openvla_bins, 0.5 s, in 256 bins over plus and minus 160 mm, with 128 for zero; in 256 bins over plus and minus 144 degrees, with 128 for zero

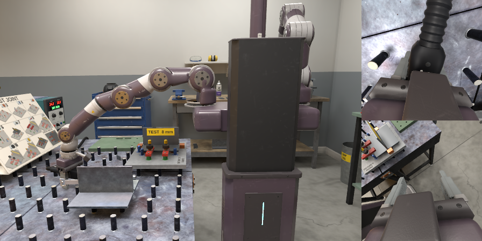R 374 -132 1353, -61 64 47, 47 -18 86, 80. L -469 267 1048, -6 97 25, 42 -20 88, 49. Base. Camera 481, -2 -98 -19

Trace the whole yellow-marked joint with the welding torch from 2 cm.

128 128 128 128 128 128 216 127 90 120 128 128 128 107 128 128 128
